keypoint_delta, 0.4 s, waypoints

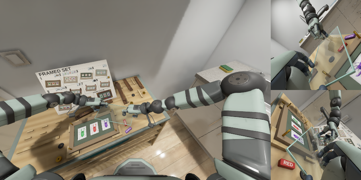R -41 521 269, -36 93 9, -92 -37 15, 28, tips 13 11 90, 13 67 91, 5 36 63, -8 34 56. L -209 512 307, 34 94 1, -92 33 -21, 28, tips 13 -11 90, 13 -68 92, 5 -36 62, -9 -34 55. Base. Head 0 47. Camera 1449, 0 73 68, 100 0 0

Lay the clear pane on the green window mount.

R459497500495498491502502476t500502499i500500500m500500500r500500500 L458501455508498506495500518t501499499m500500500r500500500 B500500500
